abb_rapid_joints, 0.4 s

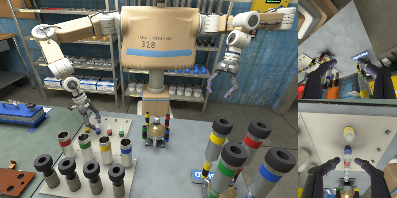R joints 74 65 -102 104 -50 0 -45, 331 -327 813, 6 34 -94, -99 17 0, 36, tips 0 -26 146, 0 26 147. L joints 109 57 -99 138 -72 -2 42, 342 249 1001, 27 -22 -94, 65 76 0, 54, tips 0 36 146, 0 -35 147. Torso joints 526. Base. Camera 950 -104 1357, -84 5 -54, 4 100 3
T_ROB_R: MoveAbsJ [73.8,64.9,-102.0,104.4,-50.3,0.3,-44.8], vmax, fine, tool0;
T_ROB_R: g_MoveTo 35.8;
T_ROB_R: Set_thumb [0.0,-26.4,146.1];
T_ROB_R: Set_index [0.0,26.0,146.9];
T_ROB_L: MoveAbsJ [109.1,56.6,-98.6,138.0,-71.9,-2.2,42.0], vmax, fine, tool0;
T_ROB_L: g_MoveTo 54.1;
T_ROB_L: Set_thumb [0.0,35.6,145.6];
T_ROB_L: Set_index [0.0,-35.2,146.5];
Set_torso [526.5];
Set_base [0.0,0.0,0.0];

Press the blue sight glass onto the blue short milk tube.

T_ROB_R: MoveAbsJ [69.7,62.9,-102.9,100.5,-46.0,-0.4,-47.6], vmax, fine, tool0;
T_ROB_R: g_MoveTo 20.6;
T_ROB_R: Set_thumb [0.0,-18.8,146.0];
T_ROB_R: Set_index [0.0,17.5,146.9];
T_ROB_L: g_MoveTo 54.3;
T_ROB_L: Set_thumb [0.0,36.3,145.4];
T_ROB_L: Set_index [0.0,-35.5,146.6];
Set_base [0.2,-0.1,0.0];
